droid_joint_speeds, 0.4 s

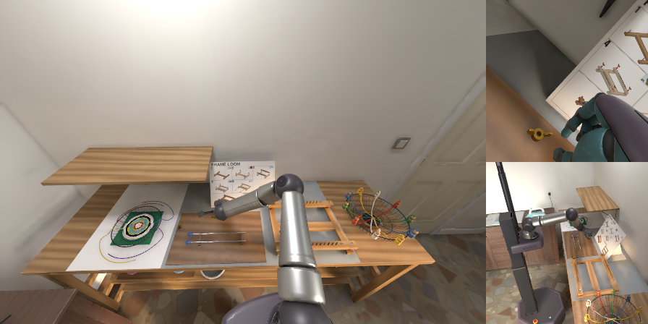R joints 16 79 49 91 44 -45 -72, 636 170 53, 11 2 -99, 99 2 11, 6, tips 15 32 124, 16 62 125, 7 44 75, -10 40 66, -21 39 60. Torso joints 848. Base. Camera 29 138 888, 78 -15 -60, -19 -98 0

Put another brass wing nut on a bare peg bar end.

[-0.05, 0.00, -0.05, -0.11, 0.04, 0.22, -0.22, 0.94, 0.000, 0.000, 0.000, 0.000, 0.000, 0.000, 0.000, 0.000, 0.000, 0.000, 0.000, 0.000, 0.000, 0.000, 0.000, -0.001, 0.000, 0.000, 0.000]
